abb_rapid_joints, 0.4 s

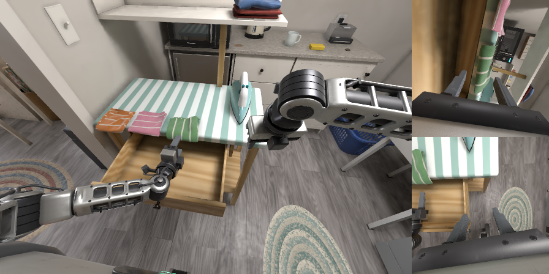R joints 82 37 -86 122 67 -91 73, 407 -102 1018, 30 0 -95, 18 -98 5, 54. L joints 22 41 -73 99 -52 -57 17, 489 182 857, 98 -1 -22, 22 -1 98, 61. Torso joints 484. Base. Head 9 49. Camera 117 12 1355, 65 10 -75, 15 -99 0
T_ROB_R: MoveAbsJ [82.1,37.5,-86.0,122.2,66.7,-90.5,72.9], vmax, fine, tool0;
T_ROB_R: g_MoveTo 54.3;
T_ROB_L: MoveAbsJ [22.2,41.5,-72.6,98.8,-52.5,-57.3,16.7], vmax, fine, tool0;
T_ROB_L: g_MoveTo 61.5;
Set_torso [484.2];
Set_base [0.0,0.0,0.0];
Set_head [8.6,48.7];

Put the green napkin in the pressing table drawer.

T_ROB_R: MoveAbsJ [82.1,37.5,-86.0,122.1,66.7,-90.5,72.9], vmax, fine, tool0;
T_ROB_L: MoveAbsJ [25.2,39.7,-73.3,94.8,-51.1,-55.5,17.5], vmax, fine, tool0;
